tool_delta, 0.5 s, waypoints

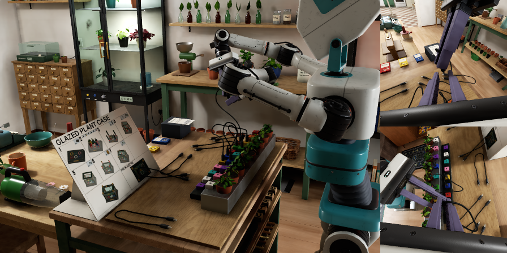R 145 439 1665, 5 84 -54, -75 39 53, 12. L 164 471 1651, -44 55 71, 76 -20 62, 24. Base. Camera 721, -1 33 94, 100 3 0

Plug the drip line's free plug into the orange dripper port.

R497492494499500497488 L500494471500500501500
